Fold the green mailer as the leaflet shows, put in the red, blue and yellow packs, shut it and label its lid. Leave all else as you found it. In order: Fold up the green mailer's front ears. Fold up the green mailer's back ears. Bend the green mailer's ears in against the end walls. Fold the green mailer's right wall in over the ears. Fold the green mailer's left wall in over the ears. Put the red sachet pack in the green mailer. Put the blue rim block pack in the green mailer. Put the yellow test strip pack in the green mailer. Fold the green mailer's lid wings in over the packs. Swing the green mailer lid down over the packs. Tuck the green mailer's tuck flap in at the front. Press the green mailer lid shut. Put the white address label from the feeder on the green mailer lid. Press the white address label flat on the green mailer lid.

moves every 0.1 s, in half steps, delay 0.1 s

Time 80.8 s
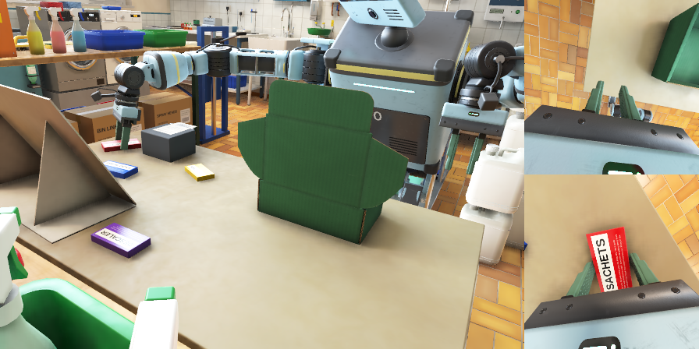C522 R391601537482598490448500585061e463538587 L604568431490598485415500553028e686518435

R500500500500500500497
hold
R500500500500500500497
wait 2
R500494500
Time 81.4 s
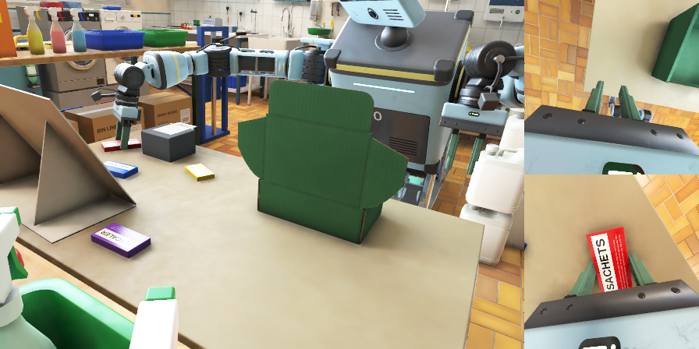C522 R391601537482598490448500585058e463538587 L604568431491598485415500553028e686518434

R503468501e501484506
R505436502e504474514
R508400503
R513384501500498500500
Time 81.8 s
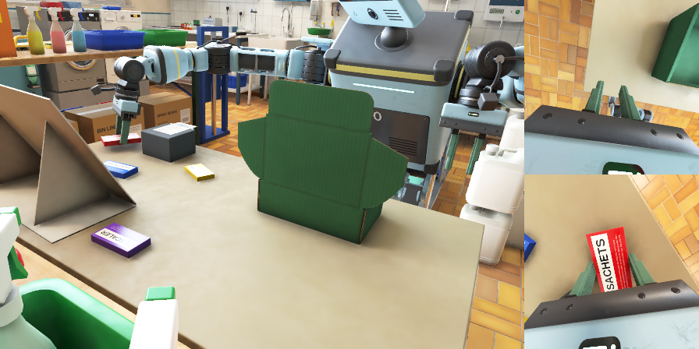C522 R392592538482598489448500585057e463534589 L604568431491598485415500553028e686518435

R544400481500496500500
R576432458500492500500
R596466441500490500500
R606492432502490499500e503496507
